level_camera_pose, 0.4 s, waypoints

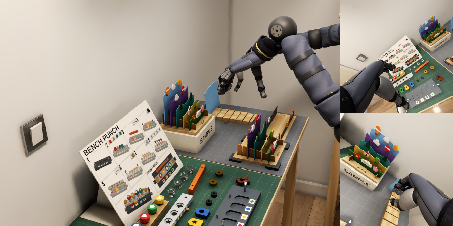R 239 723 1762, -8 100 4, -90 -9 42, 16, tips 15 30 125, 21 61 126, 4 62 125, -12 62 122, -28 64 109. L 194 498 1178, 0 100 0, 89 0 -45, 96, tips 15 12 123, 21 -106 124, 4 -106 125, -13 -107 122, -28 -104 102. Base. Camera 929, -2 43 90, 100 4 0
R560681691492600504410491542016t500500500i500500500m500500500r500500500l500500500 L548624545500600500589500455096t500500500i500500500m500500500r500500500l500500500 B500500500

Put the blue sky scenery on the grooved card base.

R542686727489599505409488539013t500503500i500499500r500499500
